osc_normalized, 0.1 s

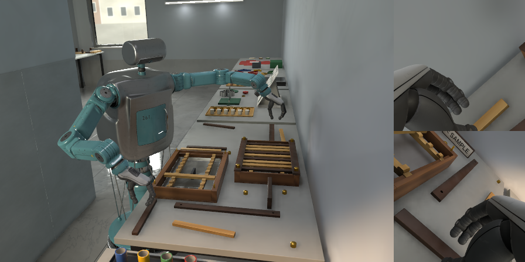R 585 -437 57, 0 0 -100, 85 52 0, 30, tips 15 24 124, 24 70 125, 6 70 125. L 577 529 135, 0 -1 -100, -86 -51 0, 26, tips 15 -26 125, 24 -67 125, 7 -67 125. Base. Camera 1465 -1082 686, -64 69 -33, 74 67 -4

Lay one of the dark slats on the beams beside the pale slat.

[0.000, 0.000, 0.000, 0.000, 0.000, 0.000, 0.37, 0.000, 0.000, 0.000, 0.000, 0.000, 0.000, 0.000, 0.000, 0.000, 0.001, 0.097, 0.006, -0.002, 0.000, 0.016, 0.46, 0.000, 0.000, 0.000, 0.000, 0.000, 0.000, 0.000, 0.000, 0.000, 0.000, 0.000, 0.000]
